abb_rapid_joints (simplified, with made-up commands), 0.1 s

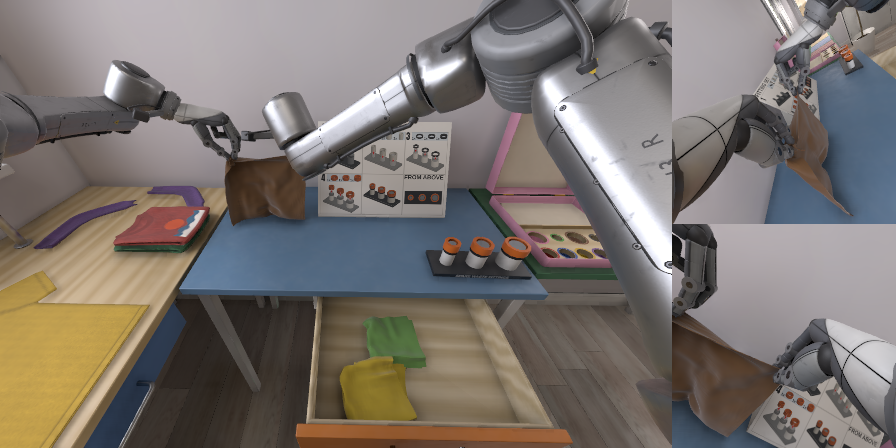R joints 122 24 -118 89 53 -54 116, 780 106 987, 42 3 -91, 91 -1 42, 0, tips 17 42 135, 26 54 136, 7 54 136, -11 47 60. L joints 99 58 -119 47 2 68 93, 783 289 988, 9 -24 -97, -35 90 -25, 0, tips 18 -45 134, 26 -61 135, 6 -59 135, -11 -47 60. Torso joints 544. Base. Head 0 38. Camera 143 2 1255, 78 0 -62, 0 -100 0
T_ROB_R: MoveAbsJ [121.8,24.1,-117.6,89.1,53.2,-53.6,116.5], v10, fine, tool0;
T_ROB_R: g_MoveTo 0.0;
T_ROB_R: Set_thumb [17.0,41.7,135.4];
T_ROB_R: Set_index [26.3,54.5,135.8];
T_ROB_R: Set_middle [6.7,53.8,135.9];
T_ROB_R: Set_ring [-10.7,46.8,60.2];
T_ROB_L: MoveAbsJ [99.4,58.3,-119.5,46.8,2.0,67.5,92.6], v10, fine, tool0;
T_ROB_L: g_MoveTo 0.0;
T_ROB_L: Set_thumb [17.7,-45.2,133.7];
T_ROB_L: Set_index [26.2,-60.5,134.9];
T_ROB_L: Set_middle [6.1,-58.8,135.0];
T_ROB_L: Set_ring [-10.9,-46.9,60.5];
Set_torso [544.5];
Set_base [0.0,0.0,0.0];
Set_head [0.0,38.0];

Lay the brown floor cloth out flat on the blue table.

T_ROB_R: MoveAbsJ [121.6,23.9,-118.3,92.4,49.6,-56.6,120.8], v150, fine, tool0;
T_ROB_R: g_MoveTo 0.1;
T_ROB_R: Set_thumb [18.8,57.7,129.8];
T_ROB_R: Set_index [24.0,47.5,133.3];
T_ROB_R: Set_middle [6.5,47.8,132.6];
T_ROB_R: Set_ring [-10.7,46.1,60.3];
T_ROB_L: MoveAbsJ [99.1,60.3,-118.9,51.4,0.7,65.7,91.2], v200, fine, tool0;
T_ROB_L: Set_thumb [18.7,-53.9,130.8];
T_ROB_L: Set_index [24.8,-55.1,133.0];
T_ROB_L: Set_middle [5.9,-54.4,133.0];
T_ROB_L: Set_ring [-10.9,-46.9,60.4];
Set_base [0.2,0.1,0.0];
